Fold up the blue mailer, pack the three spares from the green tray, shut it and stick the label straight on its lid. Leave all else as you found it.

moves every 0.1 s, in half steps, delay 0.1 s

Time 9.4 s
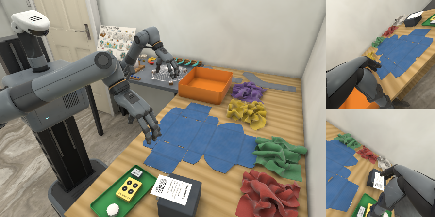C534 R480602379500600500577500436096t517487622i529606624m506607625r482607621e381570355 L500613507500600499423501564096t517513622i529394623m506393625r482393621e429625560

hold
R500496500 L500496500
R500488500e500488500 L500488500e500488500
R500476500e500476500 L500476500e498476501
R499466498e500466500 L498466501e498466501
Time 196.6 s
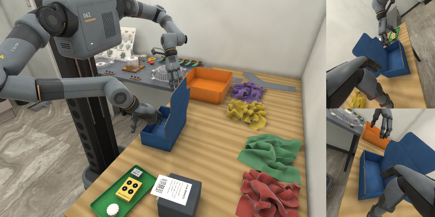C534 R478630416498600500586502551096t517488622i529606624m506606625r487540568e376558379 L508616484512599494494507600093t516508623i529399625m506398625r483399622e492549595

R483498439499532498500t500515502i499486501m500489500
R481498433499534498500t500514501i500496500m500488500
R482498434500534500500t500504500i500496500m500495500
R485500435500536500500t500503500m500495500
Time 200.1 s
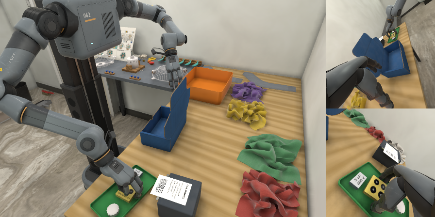C534 R464654359501600500587499450066t517506624i527588625m506588624r487540567e362573394 L508616484512599494494507600093t516508623i529399625m506398625r483399622e492549595

Rt500504500i500495500m500495500
Rt500504500i500495500m500495500
Rt500504500i500495500m500495500
Rt500499500i500495500m500501500
Rm500501500
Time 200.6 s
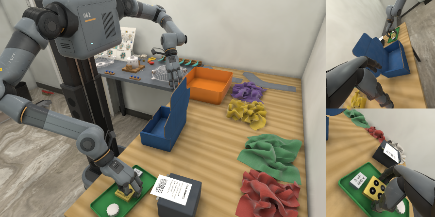C534 R464654359501600500587499450058t516508624i527583625m506582624r487540567e362573394 L508616484512599494494507600093t516508623i529399625m506398625r483399622e492549596

Rt500504500i500499500m500498500r500500499
Rt501511500i500496500m500494500r500500497
Rt501518499i500493500m500492499
Rm500492499r500500497
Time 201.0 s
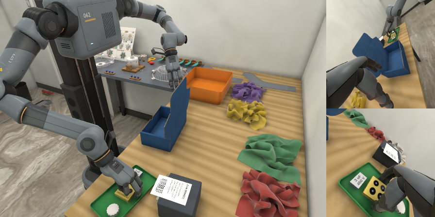C534 R464654359501600500587499450057t516508624i527582625m506582624r487540566e362573394 L508616484512599494494507600093t516508623i529399625m506398625r483399622e492549596

Rt501517498i499491499m500491498r500500497
Rr500500497
Rr500500497
Rr500500497
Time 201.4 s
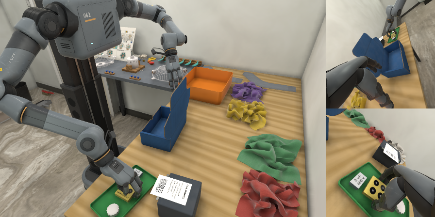C534 R464654359501600500587499450054t516511624i527581625m506581624r487540562e362573394 L508616484512599494494507600093t516508623i529399625m506398625r483399622e492549596

hold
R497498499r500501497
R497466499
R500430500
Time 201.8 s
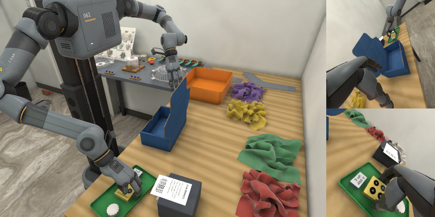C534 R464653359500600500587500450054t516511623i527581625m506581624r487541558e362573394 L508616484512599494494507600093t516508623i529399625m506398625r483399622e492549596

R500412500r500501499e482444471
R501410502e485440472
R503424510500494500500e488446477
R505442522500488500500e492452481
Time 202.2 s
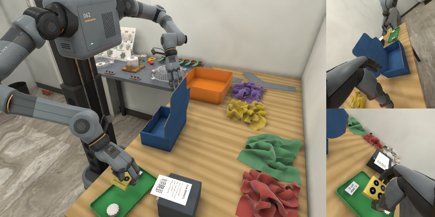C534 R464635359501600500587500451054t516511623i527581625m506581624r487542557e358563389 L508616484512599494494507600093t516508623i529399625m506398625r483399622e492549595

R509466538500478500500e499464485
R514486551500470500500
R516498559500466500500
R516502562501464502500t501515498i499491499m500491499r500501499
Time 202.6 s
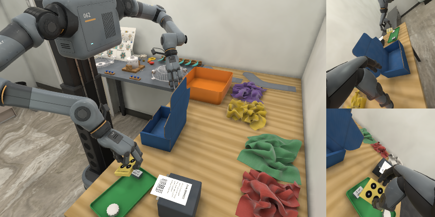C534 R466629368501600500594499467039t517520623i526576624m506575623r487542557e357555385 L508616484512599494494507600093t516508623i529399625m506398625r483399622e492549596

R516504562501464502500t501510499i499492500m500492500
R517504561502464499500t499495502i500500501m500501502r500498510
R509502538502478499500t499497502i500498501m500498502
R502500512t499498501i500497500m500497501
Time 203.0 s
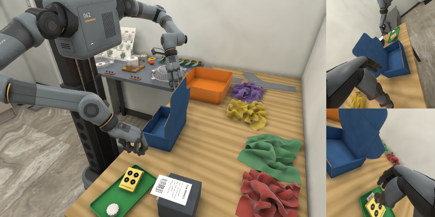C534 R470629381500600500600500493027t517527623i526570624m506570624r487541561e360552383 L508616484512599494494507600093t516508623i529399625m506398625r483399622e492549596

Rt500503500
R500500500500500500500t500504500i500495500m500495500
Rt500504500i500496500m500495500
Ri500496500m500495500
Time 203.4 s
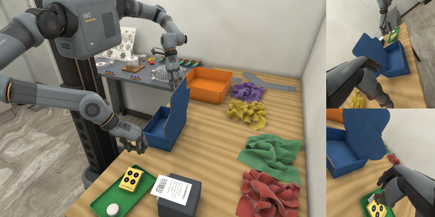C534 R470629382500600500600500493021t517528623i525565625m506565625r487540567e360552382 L508616484512599494494507600093t516508623i529399625m506398625r483399622e492549596

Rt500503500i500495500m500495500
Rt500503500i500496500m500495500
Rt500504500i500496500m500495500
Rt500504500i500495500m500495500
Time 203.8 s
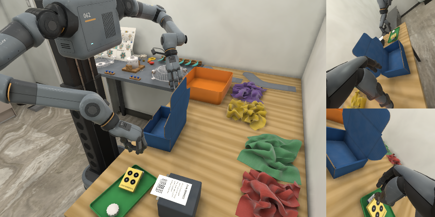C534 R470629382500600500600500493011t517532623i525560625m506559625r487540567e360552383 L508616484512599494494507600093t516508623i529399625m506398625r483399622e492549596

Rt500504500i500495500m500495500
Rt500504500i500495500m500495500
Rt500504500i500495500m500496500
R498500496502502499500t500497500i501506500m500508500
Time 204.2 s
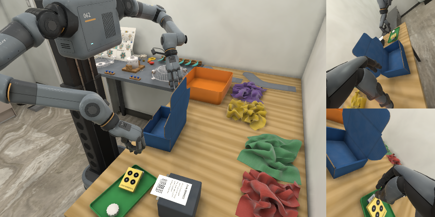C534 R470629382500600500600500493001t517536623i524555625m506553625r487540567e360552383 L508616484512599494494507600093t516508623i529399625m506398625r483399622e492549596

R495506487506510499500t500490500i501513500m500515500
R492510477510516497500t500484500i502518500m500518500
R493510474511518496500t500482500i502519500m500519500
R491512475511518496500t500481500i502518500m500518500
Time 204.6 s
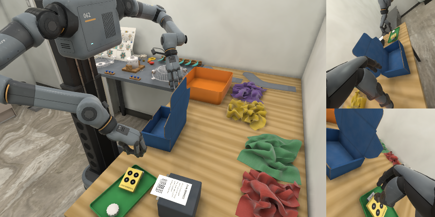C534 R469631379502600505599499485025t517526624i525568625m506568625r487540567e359552383 L508616484512599494494507600093t516508623i529399625m506398625r483399622e492549596

R493510474511518496500t500481500i502518500m500519500
R493510474511520496500t500486500i501513500m500514500
R491512475511520496500i501508500m500508500
R491512475511518496500
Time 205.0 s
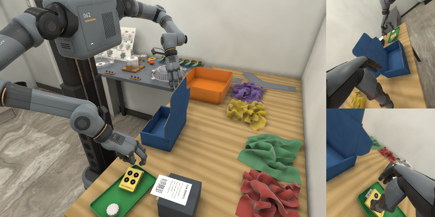C534 R467633374506599514596498471066t517506624i527588625m506589625r487540567e358554384 L508616484512599494494507600093t516508623i529399625m506398625r483399622e492549596

R491512475511518496500
R492510477510516497500t500499500
R496506489505510497500
hold
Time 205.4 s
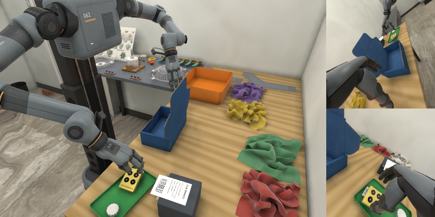C534 R466635369511597520591498459070t517504624i527590625m506590625r487540567e356555386 L508616484512599494494507600093t516508623i529399625m506398625r483399622e492549596

R500500500500500500500
hold
hold
R499520498
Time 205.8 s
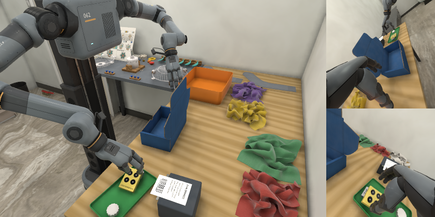C534 R466635369511597521591498459070t517503624i527590625m506590625r487540567e356556386 L508616484512599494494507600093t516508623i529399625m506398625r483399622e492549596

R498540496
R498550496
R498548496
R497538499
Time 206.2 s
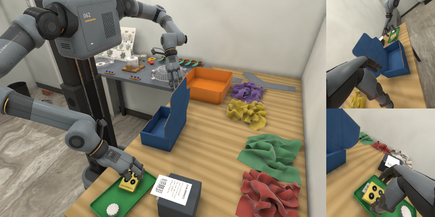C534 R466644368511597521591498459070t517503624i527590625m506590625r487540567e358560387 L508616484512599494494507600093t516508623i529399625m506398625r483399622e492549596

R501530502
R503526505
R503522505
R500514504
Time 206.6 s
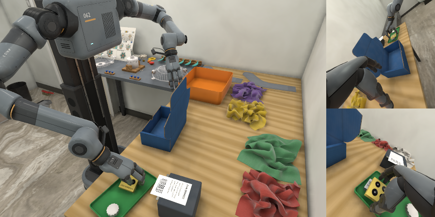C534 R466651369511597521591498459070t517503624i527590625m506590625r487540567e360565389 L508616484512599494494507600093t516508623i529399625m506398625r483399622e492549596

hold
hold
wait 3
Rt500505500i500496500m500495500
hold
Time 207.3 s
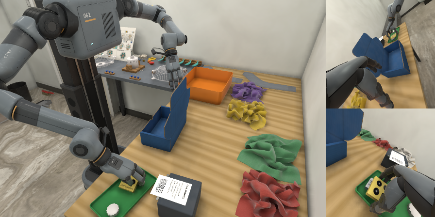C534 R466652369511597521591498459070t517503624i527590625m506590625r487540567e360567390 L508616484512599494494507600093t516508623i529399625m506398625r483399622e492549596

Rt500505500i500496500m500495500
Rt500505500i500496500m500495500
Rt500505500i500496500m500495500
Rt499500500i500496500m500495500
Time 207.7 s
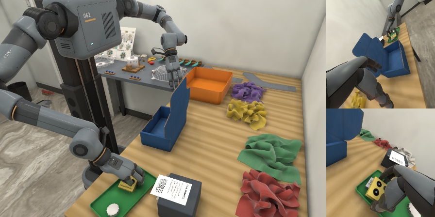C534 R466652369511597521591498459061t517508624i527585625m506584625r487540567e360566390 L508616484512599494494507600093t516508623i529399625m506398625r483399622e492549596

Rt500499500i500495500m500500499
hold
Ri500499500m500501500
Rt500507500i500499500m500496500r500500499
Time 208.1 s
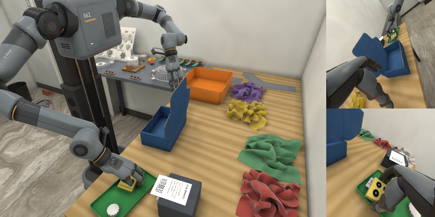C534 R466652369511597521591498459058t517507624i527581625m506583624r487540567e360566390 L508616484512599494494507600093t516508623i529399625m506398625r483399622e492549596

Rt500514499i500496499m500493499r500500497
Rt501518499i499493499m500491498
Ri499492499r500500497
Rt501517499i499491500m500491499r500500497
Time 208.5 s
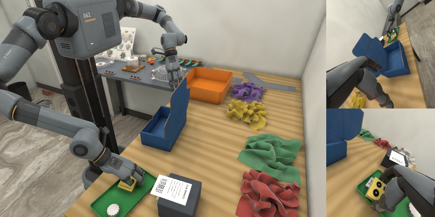C534 R466652369511597521591498459055t517509623i527581625m506581624r487540564e360566390 L508616484512599494494507600093t516508623i529399625m506398625r483399622e492549596

Rr500500497
Rr500500497
Ri499492499r500500497
R500480500
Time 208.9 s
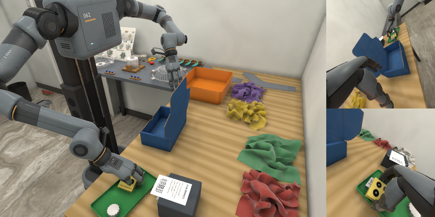C534 R466652369511597521591498459054t517510624i527580625m506580625r487540561e360566390 L508616484512599494494507600093t516508623i529399625m506398625r483399622e492549596

R501444497r500501497
R502418499
R501410502
R504424516500496500500r500501499
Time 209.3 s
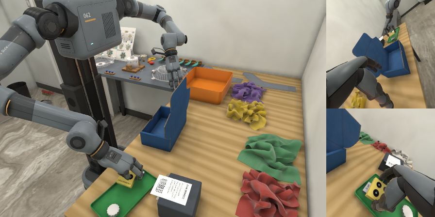C534 R466641368512597520591498459054t516509624i527580625m506580625r487541558e357560388 L508616484511599494494507600093t516508623i529399625m506398625r483399622e492549596

R511444537498492501500
R517472561496486502500
R525492584496482500500
R530502597494478501500
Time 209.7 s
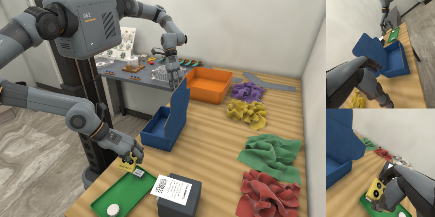C534 R468629376510598519593498464054t516509624i527580625m506580625r487542557e355554386 L508616484512599494494507600093t516508623i529399625m506398625r483399622e492549596

R532504601494476501500
R536504599493474499500
R539502597493472499500
R542500598491472500500
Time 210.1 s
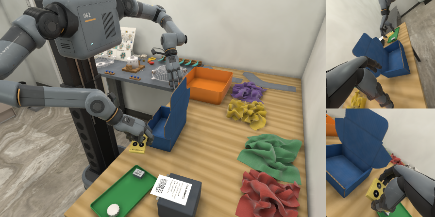C534 R475630397506599516598497481054t516509624i527580625m506580625r487542557e360563388 L508616484512599494494507600093t516508623i529399625m506398625r483399622e492549596

R544500597491470500500
R546500598492470502500
R546498596492470502500
R546498596493470499500
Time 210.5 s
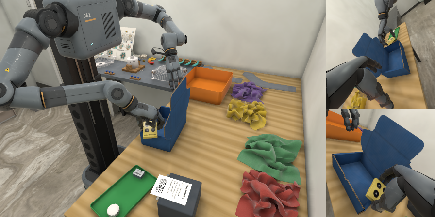C534 R484630419502600510600497504054t516509624i527580625m506580625r487542557e372573389 L508616484512599494494507600093t516508623i529399625m506398625r483399622e492549595

R546500596493470499500
R544500597491470500500
R544500597491470500500
R534498575494478501500
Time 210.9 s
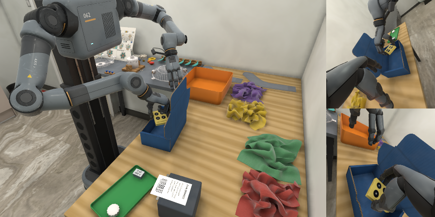C534 R494630439500600503596499526054t516509624i527580625m506580625r487542557e389581392 L508616484512599494494507600093t516508623i529399625m506398625r483399622e492549596

R516498534497490499500
hold
R496500497
hold
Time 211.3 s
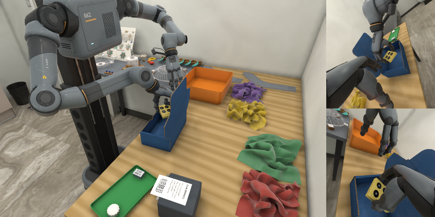C534 R499630449500600500593500536054t516509624i527580625m506580625r487542557e398584395 L508616484511599494494507600093t516508623i529399625m506398625r483399622e492549596

hold
R504528500
R506556499t502517498r500501500
R505566497
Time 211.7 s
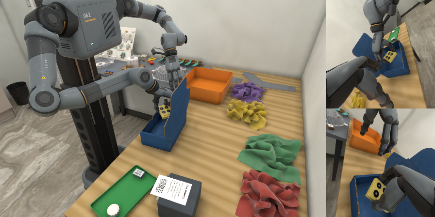C534 R499632449500600500593500536054t516509624i527580625m506580625r487542557e398584395 L508616484512599494494507600093t516508623i529399625m506398625r483399622e492549596

R507564496
R505560497e506508511
R504556498e506508511
R502544499500500500500
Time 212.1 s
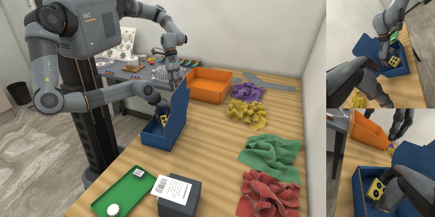C534 R500646448500600500593500536054t517510623i527580625m506580625r486543557e398587398 L508616484512599494494507600093t516508623i529399625m506398625r483399622e492549596

R499536498
R500518500
R500506500
hold
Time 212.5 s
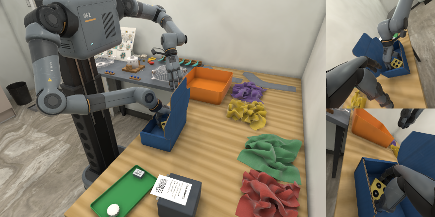C534 R501654448500600500593500536054t517510623i527580625m506580624r486543557e399589401 L508616484512599494494507600093t516508623i529399625m506398625r483399622e492549596

hold
Rt501513499i500494499m500494499
Rt500504500i500498500m500498500
Rt500499500i500501500m500501500
Rt500499500i500501500m500501500
Rt500499500i500502500m500502500
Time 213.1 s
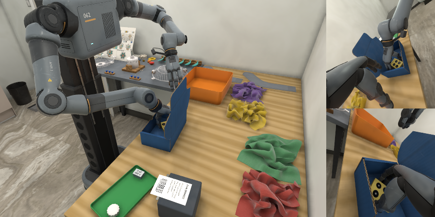C534 R501654448500600500593500536056t517508623i527581625m506581625r486543557e399589401 L508616484512599494494507600093t516508623i529399625m506398625r483399622e492549596

Rt500498500i500503500m500502500
Rt500496500i500505500m500504500
hold
Rt500499500i500502500
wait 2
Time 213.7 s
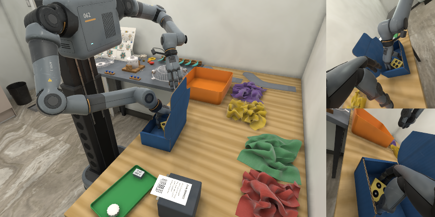C534 R501654448500600500593500536065t517504623i527586625m506585624r486543557e399589401 L508616484512599494494507600093t516508623i529399625m506398625r483399622e492549596

hold
R496472502
R494442501
R489424504t500501500i500501500m500501500r500498504
R482420505t500504500i500498500m500497500r500497510
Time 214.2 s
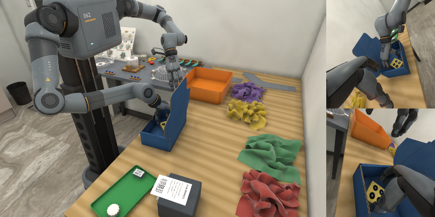C534 R500646448500600500593500536065t517504623i527586625m506586625r486543557e398587399 L508616484511599494494507600093t516508623i529399625m506398625r483399622e492549596

R478424498t500510500i500496500m500495500
R474436482500502500500t500511500i500495500
R470462448500506500500t500505500i500496500m500495500
R465484419501508502500t500504500i500495500m500496500
